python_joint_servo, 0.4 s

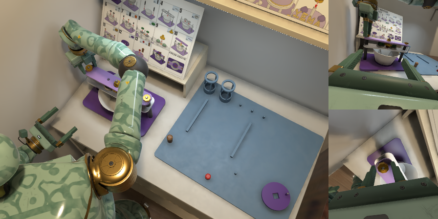R joints 94 28 -97 68 -119 100 -13, 579 -203 1005, 0 -1 -100, 38 -93 0, 42. L joints -4 3 -26 110 88 -43 116, 391 -64 979, 48 -88 4, -88 -48 -1, 110. Torso joints 375. Base. Camera -190 -333 2025, 43 -9 -90, -29 -96 -4
right.servo_j([1.646, 0.492, -1.687, 1.192, -2.082, 1.753, -0.228])
right.gripper.move(0.042)
left.servo_j([-0.063, 0.046, -0.449, 1.927, 1.539, -0.742, 2.030])
left.gripper.move(0.110)
torso.move(0.375)
base.move(0.000, 0.000, 0.000)

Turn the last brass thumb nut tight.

right.servo_j([1.646, 0.492, -1.685, 1.192, -2.082, 1.755, -0.220])
right.gripper.move(0.003)
